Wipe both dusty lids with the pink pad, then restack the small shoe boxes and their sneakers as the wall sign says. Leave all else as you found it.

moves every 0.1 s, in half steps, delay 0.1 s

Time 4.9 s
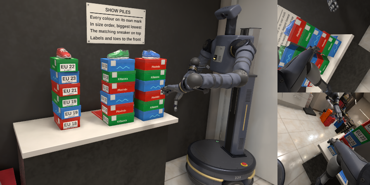C514 R597587646493600495453493412096t515464606i521629607m504630608r487631605l469624585e617586736 L544585541458589517519527406096t516536606i521370607m504370608r487369604l470377585e634548543

R500464500e498462500 L500464500e500462500
R500456502e500456498 L500456500e500456500
R500456502e500460498 L500456502e500460500
R500464500e502460502 L500464502e500462502
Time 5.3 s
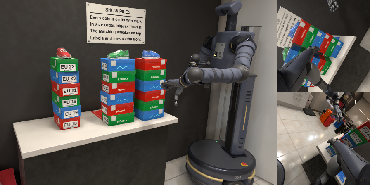C514 R597578647493600495453493412096t515464606i521629607m504631608r487631605l469624585e617577735 L544575541458589517519527406096t516536606i521370607m504370608r487369604l470377585e634539543

R500480500e503472503 L500482500e498474502
Re503490503
hold
hold
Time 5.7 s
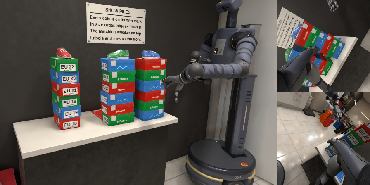C514 R597576647493600495453493412096t515464606i521629607m504631608r487631605l469624585e617574736 L544573541458589517519527406096t516536606i521370607m504370608r487369604l470377585e634536543

hold
hold
B500500502
B500500508
B500500516
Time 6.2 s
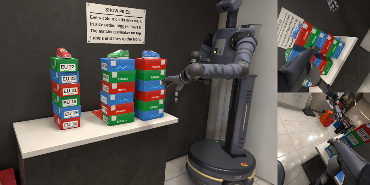C514 R597576646493600495453493412096t515464606i521629607m504631608r487631605l469624585e617574736 L544573540458589516520527406096t516536606i521370607m504370608r487369604l470377585e635536543

B500500524
R502500498 L503498497 B500500531
B500500538
L502500500 B500500544
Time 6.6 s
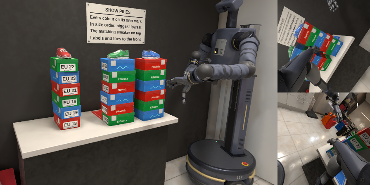C514 R599576640494600495460493408096t515464606i521629607m504631608r487631605l469624585e611574730 L555573529457589513527526407096t516536606i521370607m504370608r487369604l470377585e647536540

B500500551
B500500557
L502500500 B500500562
B500500566
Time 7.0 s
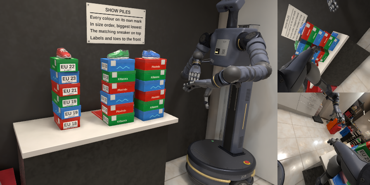C514 R605576625495600494478493403096t515464606i521629607m504631608r487631605l469624585e601574717 L583573509455589505544527414096t516536606i521370607m504370608r487369604l470377585e670536536

L502498500 B500500570
B500500574
B500500577
R502500500 B500500580
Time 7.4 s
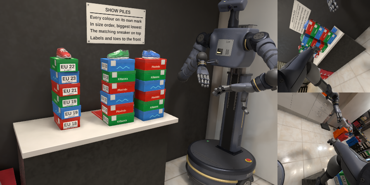C514 R615576612496600493498493400096t515464606i521629607m504631608r487631605l469624585e591574699 L617573494455589496560527425096t516536606i521370607m504370608r487369604l470377585e700536538

R502500500500498500500 B500500581
B500500581
L500500500 B500500581
B500500581
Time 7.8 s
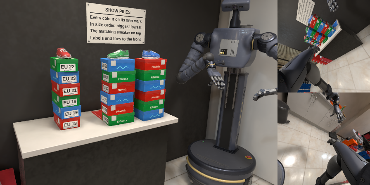C514 R633576597499600492527493404096t515464606i521629607m504631608r487631605l469624585e586574676 L668573483458589483579527444096t516536606i521370607m504370608r487369604l470377585e731536548

B500500580
R500498500 B500500577
B500500574
B500500571
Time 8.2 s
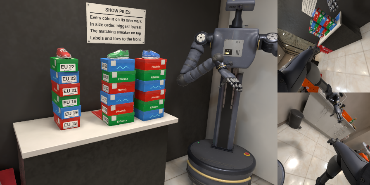C514 R649575589500600492547493412096t515464606i521629607m504631608r487631605l469624585e587574654 L707573486462589475589527462096t516536606i521370607m504370608r487369604l470377585e758536564

B500500566
B500500561
R498500500 B500500556
L498498500 B500500550
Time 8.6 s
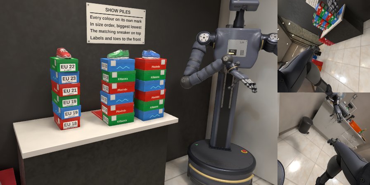C514 R667575585502600492565493424096t515464606i521629607m504631608r487631605l469624585e591574637 L746573497469589467595527483096t516536606i521370607m504370608r487369604l470377585e777536582

B500500544
L498500500 B500500537
R498500500500502500500 L498500498 B500500530
B500500522
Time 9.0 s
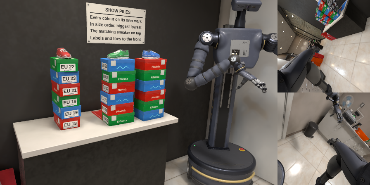C514 R676575584503600492573493432096t515464606i521629607m504631608r487631605l469624585e595574627 L764573505473589464596527493096t516536606i521370607m504370608r487369604l470377585e786536594

B500500515
L496500499 B500500508
B502500502
B508500498
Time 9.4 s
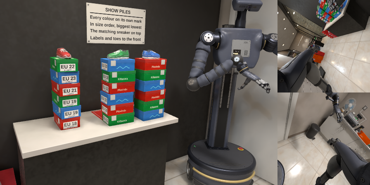C514 R679575584503600493575493434096t515464606i521629607m504631608r487631605l469624585e597574624 L770573508474589463596527497096t516536606i521370607m504370608r487369604l470377585e788536597

B517500495
B525500493
B533500492
L500502498 B540500491
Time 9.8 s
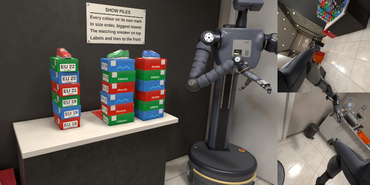C514 R678575576503600492574493433096t515464606i521629607m504631608r487631605l469624585e595574615 L767573499474589463596527496096t516536606i521370607m504370608r487369604l470377585e786536585

B546500489
B552499488
B557499487
B561499488
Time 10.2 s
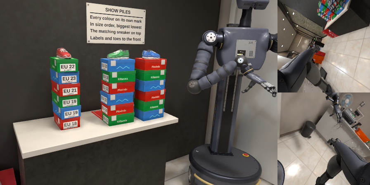C514 R672575551503600492571493430096t515464606i521629607m504631608r487631605l469624585e592574595 L759573470472589464596527492096t516536606i521370607m504370608r487369604l470377585e781536558

B565499487
B567499486
B569499486
B569499485
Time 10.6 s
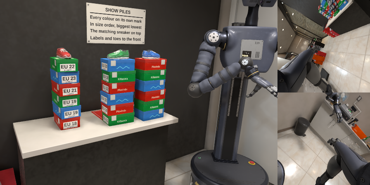C514 R665575525502600492569493428096t515464606i521629607m504631608r487631605l469624585e586574569 L749573442471589465596527488096t516536606i521370607m504370608r487369604l470377585e774536524

B568499485
B567499486
B564499487
B561499487
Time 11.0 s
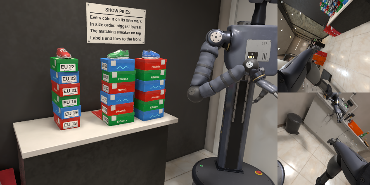C514 R656576495502600492565493424096t515464606i521629607m504631608r487631605l469624585e579574544 L736573408469589467595527484096t516536606i521370607m504370608r487369604l470377585e765536490

B556499488
B551499490
B545500491
B538500493
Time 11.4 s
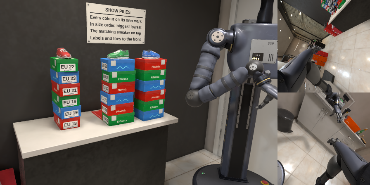C514 R648576472502600492562493422096t515464606i521629607m504631608r487631605l469624585e573574524 L724573382468589468594527481096t516536606i521370607m504370608r487369604l470377585e757536464

B531500493
B524500494
B516500496
hold
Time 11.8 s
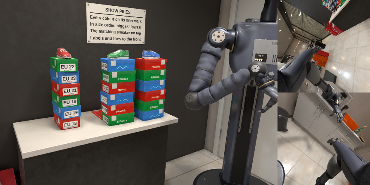C514 R643576459502600492561493421096t515464606i521629607m504631608r487631605l469624585e570574515 L718573367468589469594527479096t516536606i521370607m504370608r487369604l470377585e753536452

B502500497
B502500493
B504500488
B507500482
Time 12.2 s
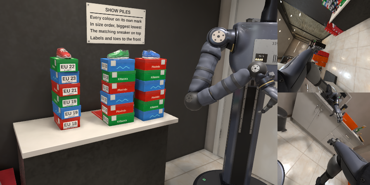C514 R642575459501600492560493420096t515464606i521629607m504631608r487631605l469624585e569574515 L716573366467589469594527477096t516536606i521370607m504370608r487369604l470377585e750536449

B509500476
R498500500 L498500498 B511500470
B513499465
B515499460
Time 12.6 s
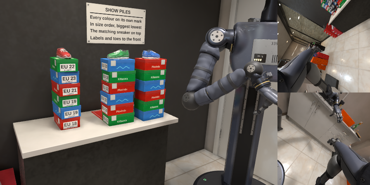C514 R632575456501600492552493415096t515464606i521629607m504631608r487631605l469624585e566574519 L697573356464589472591527469096t516536606i521370607m504370608r487369604l470377585e740536436

B516499456
L498500500 B518499452
B520499447
R498500500 L498500500 B522499442
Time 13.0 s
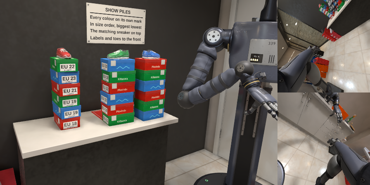C514 R617575453499600492538493408096t515464606i521629607m504631608r487631605l469624585e561574525 L666573345461589478585527455096t516536606i521370607m504370608r487369604l470377585e721536417

B523498438
B525498434
L498498500 B526498432
B527498430
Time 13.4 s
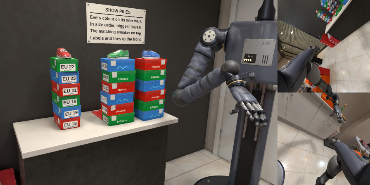C514 R596575453498600492519493402096t515464606i521629607m504631608r487631605l469624585e556574535 L621573337457589487574527439096t516536606i521370607m504370608r487369604l470377585e690536396

B528498427
L498500502 B529498424
R498500502 B529498421
B530497419
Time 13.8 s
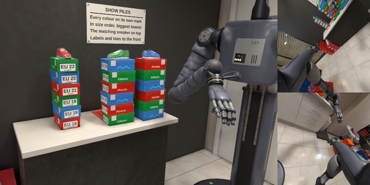C514 R575576456496600493498493400096t515464606i521629607m504631608r487631605l469624585e552574547 L576573338455589496560527425096t516536606i521370607m504370608r487369604l470377585e650536381

B531497418
L498498500500502500500 B531497419
B530497419
B530497418
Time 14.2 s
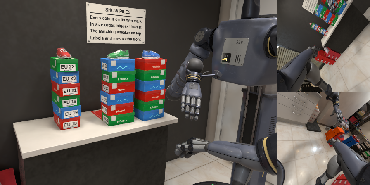C514 R551576468495600494472493404096t515464606i521629607m504631608r487631605l469624585e552574562 L521573353456589508538527411096t516536606i521370607m504370608r487369604l470377585e603536375

B531497419
B531497419
B530497420
B529497422
